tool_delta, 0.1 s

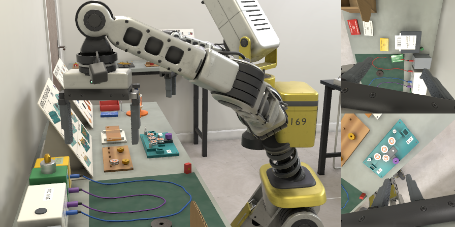R -4 381 1610, 0 100 0, 36 0 93, 34. L -128 253 733, 0 100 0, -100 0 5, 110. Base. Camera 1413, 0 28 96, 100 1 0

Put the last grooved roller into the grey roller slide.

R500500500 L499500500500500500500 B500500500
